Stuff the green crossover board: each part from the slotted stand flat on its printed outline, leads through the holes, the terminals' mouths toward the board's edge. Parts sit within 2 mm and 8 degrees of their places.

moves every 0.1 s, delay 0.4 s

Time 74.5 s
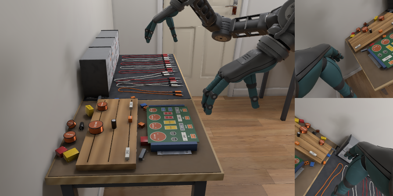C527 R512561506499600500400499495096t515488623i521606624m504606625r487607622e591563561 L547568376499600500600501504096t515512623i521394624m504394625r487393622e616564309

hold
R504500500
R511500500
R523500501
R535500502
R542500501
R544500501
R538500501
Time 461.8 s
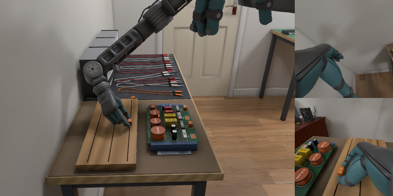C527 R479619436559581502503500400017t515525624i515569625m507543572r490540565e508539509 L529513335499600500590501544096t515512623i521394624m504394625r487393622e618509302

R501489500500500503500e498493515
R502486501500500507500
R502488501499500511500
R504492501499500514500
R505494500499500515500
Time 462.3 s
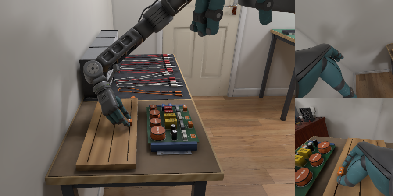C527 R479617436558582502503500400018t515524624i515570625m507544574r490540566e507538511 L529513335499600499590501544096t515512623i521394624m504394625r487393622e618509302

R504495500499500515500
R504496500499499514500
R503498500499499511500
R502502501499500508500
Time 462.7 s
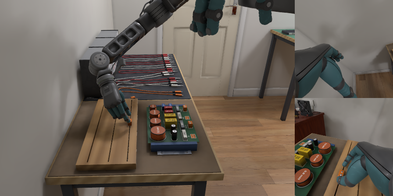C527 R479613436542591501503500400018t515524624i515570625m507544574r490540566e509534522 L529513335499600500590501544096t515512623i521394624m504394625r487393622e618509301

R501504501
R501502500500500502500
hold
hold
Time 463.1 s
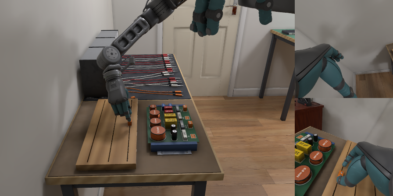C527 R480613437527596500504499400018t515524624i515570625m507544574r490540566e511532528 L529513335499600500590501544096t515512623i521394624m504394625r487393622e618509301

hold
R500505500
R500510500
R500512500500500501500
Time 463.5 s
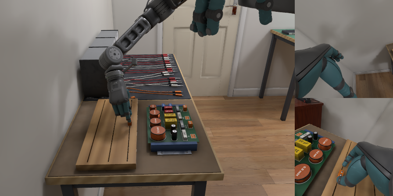C527 R480613437525597500504499400018t515524624i515570625m507544574r490540566e511532528 L529513335499600500590501544096t515512623i521394624m504394625r487393622e618509301

R500510500
R500506501
R500503500
hold
Rt500505500i500495500
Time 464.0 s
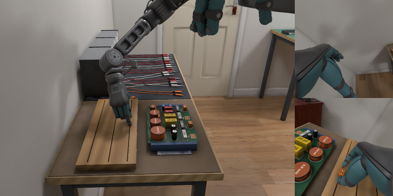C527 R480617436524597500504499400018t515524624i515570625m507544574r490540566e512534527 L529513335499600499590501544096t515512623i521394624m504394625r487393622e618509301

hold
Ri500495500
Rt500504500i500495500
Ri500496500
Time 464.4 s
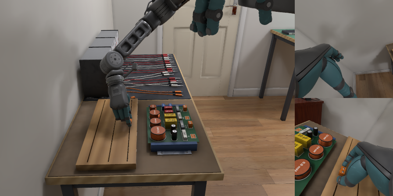C527 R480618437524597500504499400018t515524624i515570625m507544574r490540566e512534527 L529513335499600500590501544096t515512623i521394624m504394625r487393622e618509302

Rt500499500i500499500
Rt500505499i501494498r500500499
Rt501510497i502489497m500500497r500500497
R500499500t501514496i502487496
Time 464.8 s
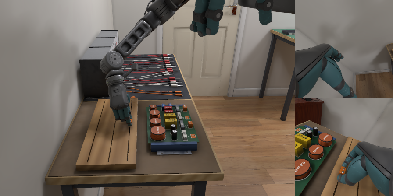C527 R480618437524597500504499400010t515529624i515564626m507544574r490540566e512534527 L529513335499600500590501544096t515512623i521394624m504394625r488393622e618509302

R500495500m500500497r500500497
R500490500t501513496i502487496m500500497r500500497
R499488500m500500497r500500497
R499490500m500500497r500500497
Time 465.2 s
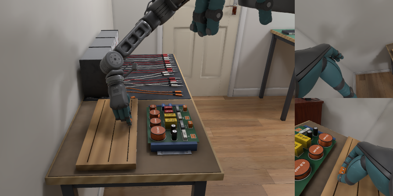C527 R480618437524597500504499400008t515530624i516562625m507544572r490540564e512534527 L529513335499600500590501544096t515512623i521394624m504394625r487393622e618509301

R500494500m500500497r500500497
hold
Rm500500497r500501498
hold
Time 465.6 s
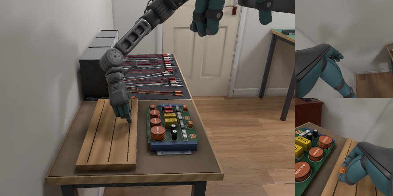C527 R480614437524597500504499400007t515531624i516562625m507544569r490540561e511533528 L529513335499600500590501544096t515512623i521394624m504394625r487393622e618509301

hold
R501492500m500501498r500501499
R504483499
R514478494e497488510
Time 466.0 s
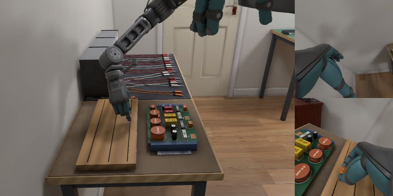C527 R480613437524597500504499400007t515531624i516562625m507544565r490541558e511532529 L529513335499600500590501544096t515512623i521394624m504394625r487393622e618509301

R527481489r499501499
R541488484
R550496482
R554500481500501499500
